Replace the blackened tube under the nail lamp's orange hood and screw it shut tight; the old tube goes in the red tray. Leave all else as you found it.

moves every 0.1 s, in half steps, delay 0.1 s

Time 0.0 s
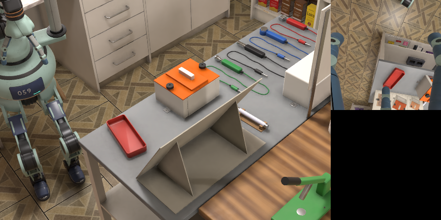C542 R371736589500600501590500544142t500418647i571541647m429541647e328660663

hold
B501501500
B502504502
B504507504
B506511505
B509515506
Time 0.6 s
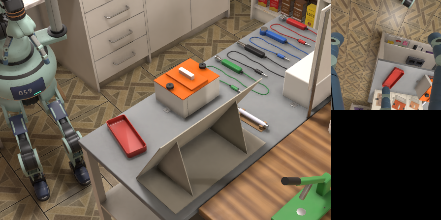C542 R373736589500600501589500545142t500418647i571541647m429541647e330660663

B511518508
B512521510
B514524511
B515527512
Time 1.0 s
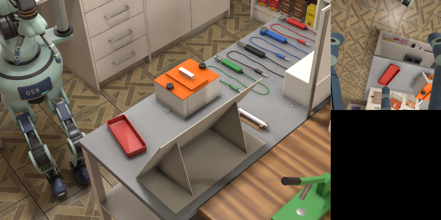C542 R386736590500600501588500547142t500418647i571541647m429541647e342660662

B517530514
B518532515
B520534515
B521536516
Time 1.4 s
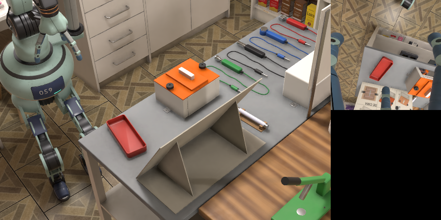C542 R404736592500600501586500551142t500418647i571541647m429541647e358660662

B521537517
B521538517
B522538517
B522539518
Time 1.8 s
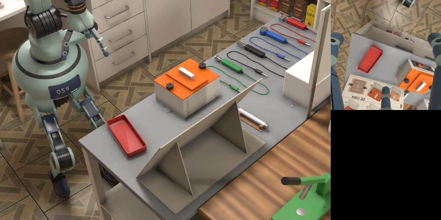C542 R424736594500600501584500555142t500418647i571541647m429541647e372660663

B522540518
B522540518
B522539518
B521537517
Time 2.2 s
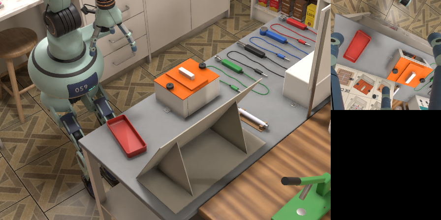C542 R447736599500600501581500559142t500418647i571541647m429541647e392660664

B520535516
B519533515
B519532514
B517529513
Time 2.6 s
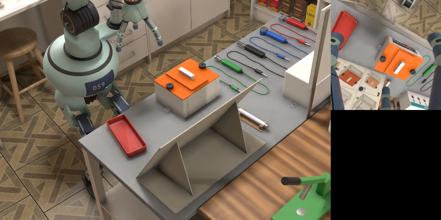C542 R468736604500600501578500563142t500418647i571541647m429541647e409660666

B515527513
B514524511
B512521510
B510517508
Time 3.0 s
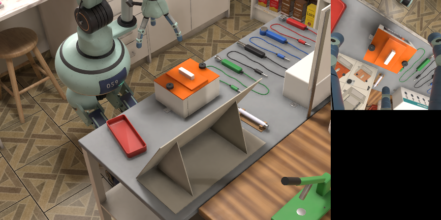C542 R484736608500600501575500566142t500418647i571541647m429541647e423660668

B508514506
B506511505
B504507503
B502504502
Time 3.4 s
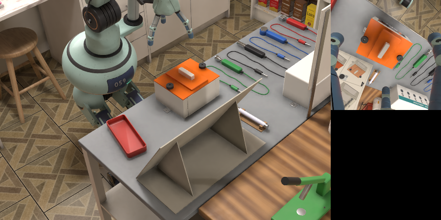C542 R493736611500600501574500568142t500418647i571541647m429541647e431660670

hold
hold
hold
hold
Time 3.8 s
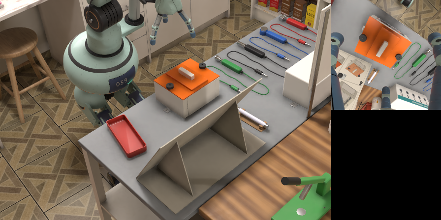C542 R493736611500600501574500568142t500418647i571541647m429541647e431660670

R500500493500520500500t500502500i498499500m502499500
R498500485500542500500t500512500i490494500m510494500
R497502476500566500500i490494500m510494500
R497502469500584500500t500510499i491495499m509495499
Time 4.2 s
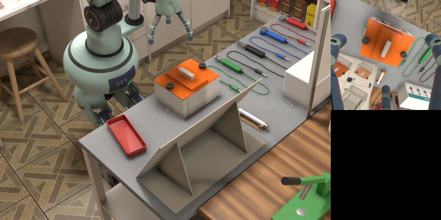C542 R493736609500600501586500551133t500426647i564537647m436537647e432660670

R496504467499592498500t500507499i491495499m509495499
R496508470499596498500t500506500i490495500m510495500
R498510473500596500500t500506500i489494500m511494500
R498512473500596500500t500506500i489494500m511494500
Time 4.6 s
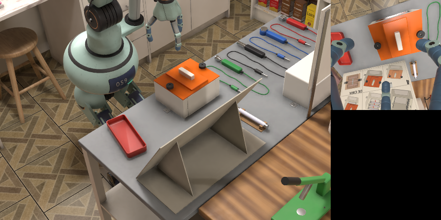C542 R493737602500600501599500484109t500435646i553531647m447531647e435660667

R498514473500596500500t500507500i490494500m510494500
R497514476499596498500t500508500i490494500m510494500
R498516478499596498500t500508500i490494500m510494500
R497518480500596500500t500509500i490494500m510494500
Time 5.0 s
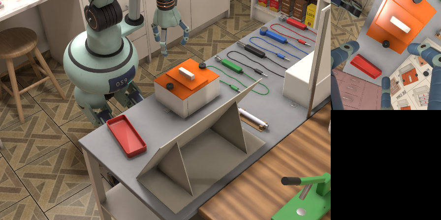C542 R492740597500600500563500422084t500444646i541524647m459524647e438661664

R498520482500596500500t500509500i490494500m510494500
R498524485499596498500t500512500i490494500m510494500
R499526487499596498500t500512500i496497500m504497500
R499526487500596500500t500512500i496497500m504497500
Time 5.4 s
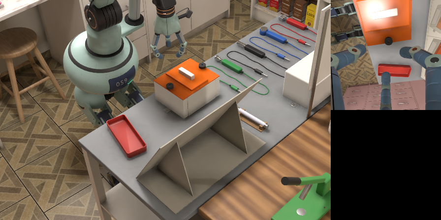C542 R492746593501600500486500401055t500459647i528516647m472516647e441662660

R498528489500596500500t500508500i499500500m501500500
R499532491499598498500t500503499i492496498m508496498
R499532494499596498500t500504500i499499500m501499500
R499534494500596500500t500505499i494497498m506497498
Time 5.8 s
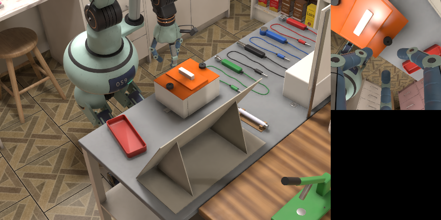C542 R492751591500600500430500429045t500466646i525514646m475514646e442663658

R500536496502596499500t500511497i489493495m511493495
R500536496499596498500t500501500i499499500m501499500
R500536496499596498500i505503502m495503502
R501536497500596500500t500496502
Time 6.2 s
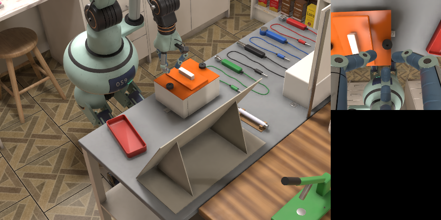C542 R491759590500600500400500492032t500473645i519511644m481511644e444664656

R500536496500592500500
R500532496499586498500
R499524498499568498500
R500516500500544500500
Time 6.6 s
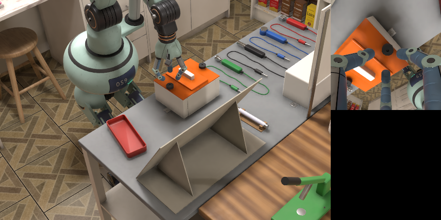C542 R491766589500600500417500555043t500470646i525515646m475515646e446665653

R500510500500524500500
hold
hold
hold
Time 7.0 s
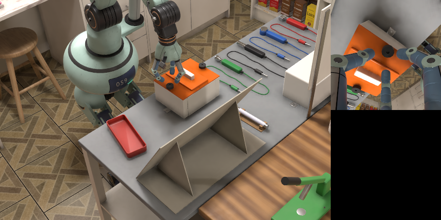C542 R491768589500600500426500568043t500470646i525515646m475515646e446665652

R498518504
R496538505
R496544505
R497536502
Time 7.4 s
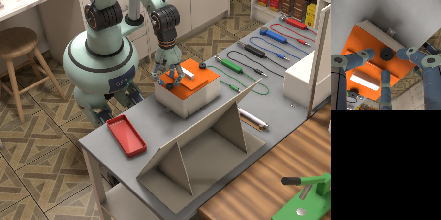C542 R491773590500600500426500567043t500470646i525515646m475515646e447666651

R498520501
R500508500
hold
hold
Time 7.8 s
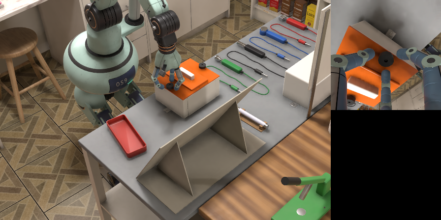C542 R491777590500600500426500567043t500470646i525515646m475515646e448667649

hold
R500502500
R500506500
R500510500
R500510500
R500510500
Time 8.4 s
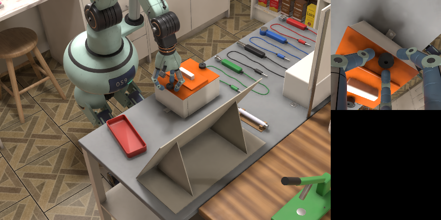C542 R491779590500600500426500567043t500470646i525515646m475515646e449667649

R500500500
hold
Rm499501501
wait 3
R500498500t500505500i495497500m504497500
R500498500500492500500t500511500i490494500m510494500
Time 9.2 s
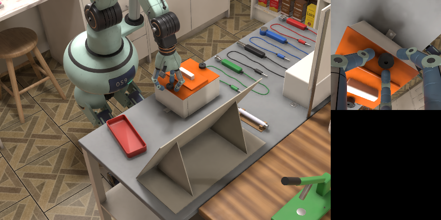C542 R491779590500600500426500567043t500470646i525515646m475515646e449667649

R500498500500454500500t500507500i495497500m505497500
R500498500501412502500t500505499i494497498m507496498
R500500500501392502500t500504500i497498500m504498500
R500500500500390500500t500505498i493496497m507496497
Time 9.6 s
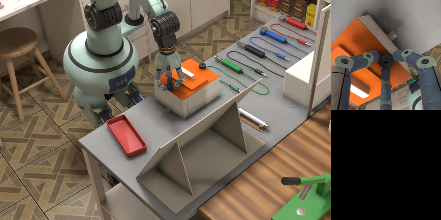C542 R491778590500600500404500529026t500479646i518512646m482510646e449667649

R500500500500388500500t500510496i487490493m512493494
R500500500500390500500t500515493i481486488m518490489
R500500500500390500500t500514493
R501500502498390501500
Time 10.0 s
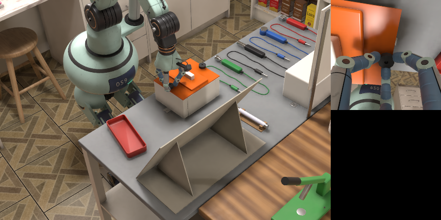C542 R490778590500600500409500458022t500481646i516512646m485509645e449667649

R503498501498390501500
R503498501501390502500
R503498501501388502500
R501498502500388500500
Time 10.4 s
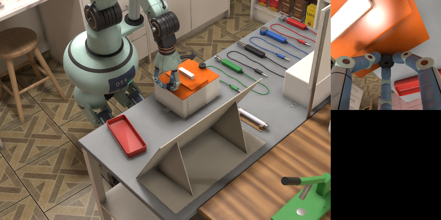C542 R490778590500600500470500405021t500482645i515512646m485509645e449667649

R501498502500388500500
R501498502498390501500i484485490
R502498503498390501500
R502498503501388502500
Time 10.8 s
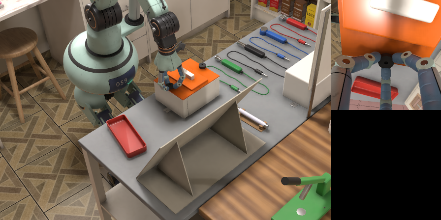C542 R490778590500600500551500414021t500482645i515512645m485509645e448667649

R501498502501388502500
R501498502500388500500
R499498503498388501500
R499498503499388503500
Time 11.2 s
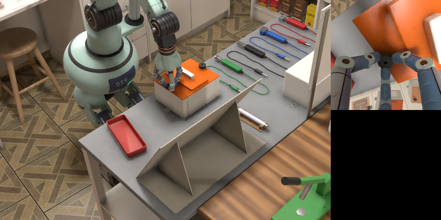C542 R491778590501600500600499490021t500481645i515512645m484508645e448667649

R499498503501390502500i486485490m518491490
R499500503500388500500
R499500503500390500500
R499498503498388501500
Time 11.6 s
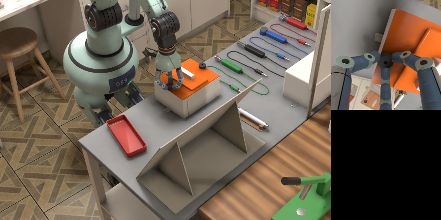C542 R491778590501600500574500567021t500481646i515511645m485508645e449667649

R498498501499388503500
R498498501499390503500t500511495i488490493m513494493
R498500501500388500500t500504498i496497498m504498498
R498500501500396500500t500499500i501501500m499500500
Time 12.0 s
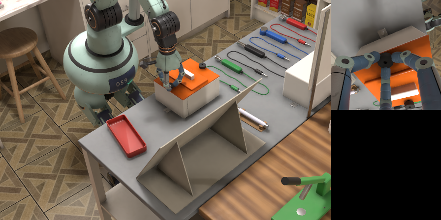C542 R491778590500600500510500599021t500480646i516510646m485508645e449667649

R500498500500434500500t500497500i502501500m497502500
Rt500496500i504502500m497503500
R500500500i503501500
Rt500499500m498501500
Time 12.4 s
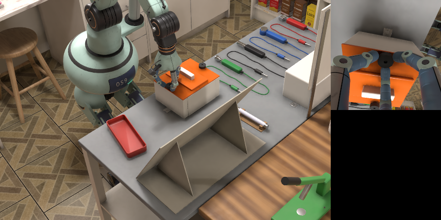C542 R491778590500600500461500592028t500477646i518513646m482510645e448667649

R500500500500508500500t500499500i502500500m497502500
R500500500500546500500i503500501m497502501
R500500500500588500500t500498500m497502501
R500500500500606500500t500499501
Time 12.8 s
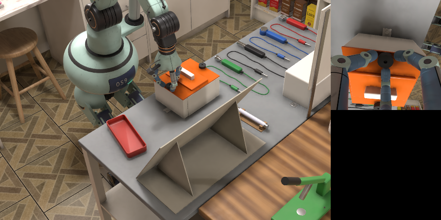C542 R491778590500600500475500597033t500475646i521513646m479512645e449667649

R500500500500610500500
R500502500500610500500
R500502500502612499500
R500500500501612497500
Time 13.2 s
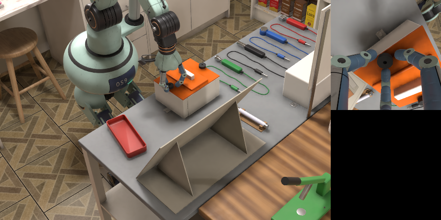C542 R490778590500600500553500585036t500474647i522513647m478513646e449667649

R499500498500612500500
R500500500500612500500
R502500499500612500500
R500500500501610497500
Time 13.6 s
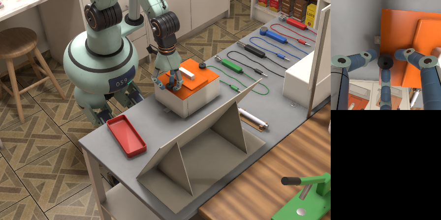C542 R490778590500600500599500517036t500474647i522513647m478513646e449667649

R500500500501612497500
R500500500500612500500
R500500500500610500500
R500500500502612499500
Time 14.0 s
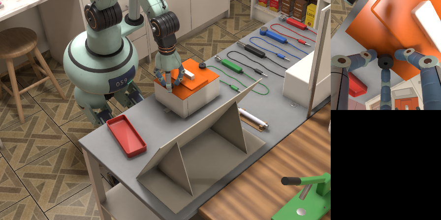C542 R491778590500600500579500439036t500474647i522513647m478513646e449667649

R500500500501612497500
R500500500499612498500
R500500500500610500500
R500500500502612499500
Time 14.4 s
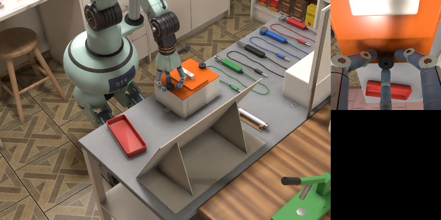C542 R491778590500600500508500400036t500474647i522513647m478513646e449667649

R500500500502612499500
R500500500500612500500
R500500500500610500500
R500500500499610498500
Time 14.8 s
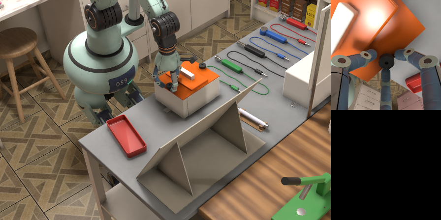C542 R491778590500600500431500428036t500474647i522513647m478513646e449667649

R498500501499612498500
R498500501500610500500
R500500500500610500500t500506500i495497500m504498501
R502500499500610500500
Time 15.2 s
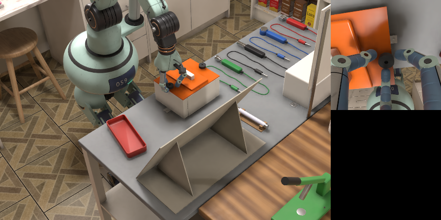C542 R490778590500600500400500503036t500474647i522513647m478513646e449667649

R500500500499604498500t500506500i495497500m504498500
R500500500499568498500t500501499i498499499m502499499
R500500500500518500500t500506497i491495496m508495496
R500500500501460502500t500512494i485492492m515492492
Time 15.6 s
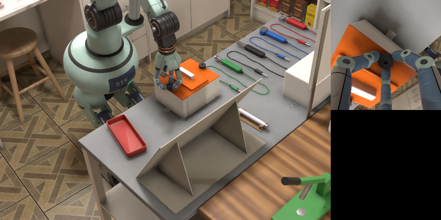C542 R490778590500600500425500566026t500479647i518510647m482511647e448667649

R500498500501412502500t500509496i489494494m510494495
R500498500500392500500t500509496i489492494m511494495
R500498500500390500500t500511496i487490493m513493494
R501498502500390500500t500512494i486489491m515492492
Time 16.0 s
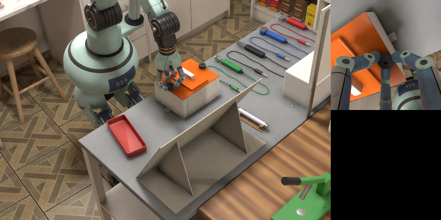C542 R490778590500600500400500510022t500481646i516510646m484509645e449667649

R501498502500388500500t500514494i484488490m517491491
R501498502500388500500t500514493i483487489m517490490
R501498502498390501500
R501498502498388501500
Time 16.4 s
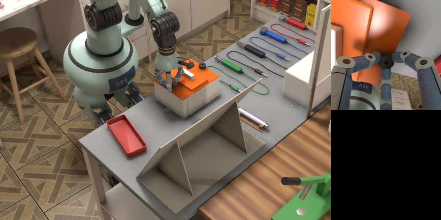C542 R490778590500600500419500441021t500482646i516510646m484510645e449667649

R501498502500390500500
R501498502501390502500
R501498502501388502500
R501498502500386500500
